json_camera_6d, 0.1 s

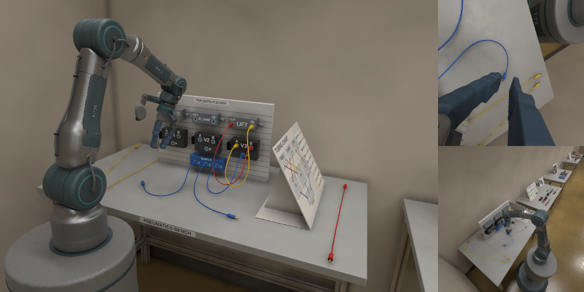R -253 -4 1279, -33 92 20, -88 -22 -42, 20. Base. Camera 593, 3 -95 -31
{"arm": {"position": [-0.253, -0.004, 1.279], "rotation": [0.345, 0.310, -0.886, -0.880, -0.221, -0.420], "gripper": 0.020}, "base": [0.000, 0.000, 0.000]}

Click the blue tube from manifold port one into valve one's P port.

{"arm": {"position": [-0.257, 0.009, 1.280], "rotation": [0.365, 0.301, -0.881, -0.869, -0.229, -0.438], "gripper": 0.020}, "base": [0.000, 0.000, 0.000]}
